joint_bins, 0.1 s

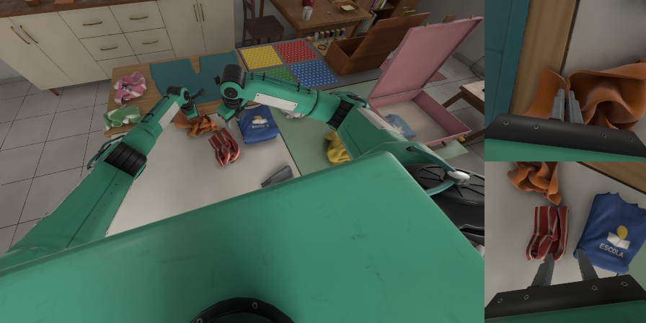R joints 59 33 -66 108 57 -99 36, 568 -124 982, 17 0 -99, 48 -87 8, 41. L joints 59 1 -59 38 54 -61 -61, 798 11 827, 26 -26 -93, -97 -3 -26, 5. Torso joints 725. Base. Head -18 62. Camera 118 -21 1497, 44 -14 -88, -30 -95 0

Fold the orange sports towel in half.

128 128 128 128 128 128 128 95 128 130 128 132 128 126 130 0 128 128 128 128 128 128
